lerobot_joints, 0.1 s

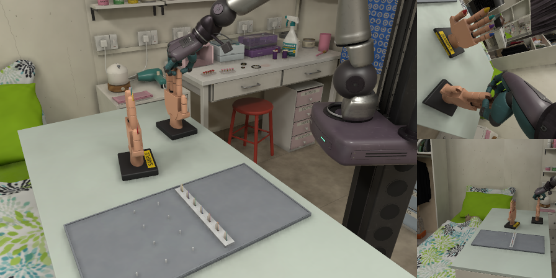R joints 21 13 4 107 26 16 -76, 568 -139 209, 22 -44 -87, 89 45 0, 5, tips 17 33 106, 18 61 108, 6 45 63, -10 42 56, -22 42 51. Torso joints 617. Base. Camera 503 921 528, -3 -89 -46, -100 3 0
{"j1.pos": 21.0, "j2.pos": 13.4, "j3.pos": 4.4, "j4.pos": 106.8, "j5.pos": 25.8, "j6.pos": 16.2, "j7.pos": -76.1, "grip.pos": 5, "thumb_x.pos": 17.4, "thumb_y.pos": 32.6, "thumb_z.pos": 105.9, "index_x.pos": 18.4, "index_y.pos": 60.6, "index_z.pos": 108.3, "middle_x.pos": 6.2, "middle_y.pos": 44.7, "middle_z.pos": 62.7, "ring_x.pos": -10.3, "ring_y.pos": 41.9, "ring_z.pos": 56.4, "little_x.pos": -21.9, "little_y.pos": 41.6, "little_z.pos": 51.5, "t1.pos": 617.4, "forward.pos": 0.0, "left.pos": 0.0, "turn_left.pos": 0.0}

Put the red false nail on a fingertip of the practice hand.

{"j1.pos": 30.7, "j2.pos": 14.4, "j3.pos": 13.2, "j4.pos": 106.1, "j5.pos": 34.5, "j6.pos": 19.2, "j7.pos": -92.0, "grip.pos": 0, "thumb_x.pos": 18.2, "thumb_y.pos": 39.9, "thumb_z.pos": 102.4, "index_x.pos": 19.7, "index_y.pos": 50.5, "index_z.pos": 103.5, "middle_x.pos": 6.2, "middle_y.pos": 44.7, "middle_z.pos": 62.6, "ring_x.pos": -10.2, "ring_y.pos": 43.4, "ring_z.pos": 55.7, "little_x.pos": -21.3, "little_y.pos": 40.8, "little_z.pos": 51.6, "t1.pos": 617.3, "forward.pos": 0.0, "left.pos": 0.0, "turn_left.pos": 0.0}
